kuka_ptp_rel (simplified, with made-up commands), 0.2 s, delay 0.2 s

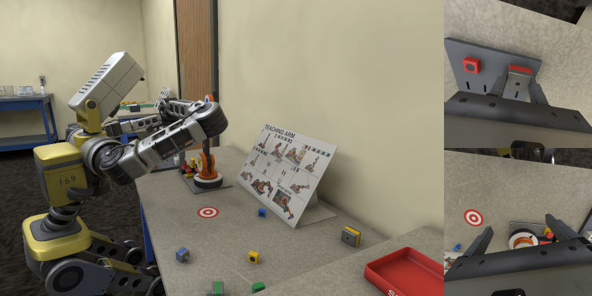R joints 123 38 -94 123 -60 90 -95, 303 -102 905, 0 0 -100, 0 100 0, 110. L joints 79 46 -68 68 -94 100 92, 533 320 777, -5 -13 -99, 95 -32 0, 42. Torso joints 219. Base. Camera -210 -946 1242, 65 70 -29, 73 -68 -1

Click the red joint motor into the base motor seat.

L: PTP_REL {A1 2.11, A2 -0.52, A3 0.44, A4 -0.19, A5 0.49, A6 2.30, A7 0.71}
L: GRIP(31.6)
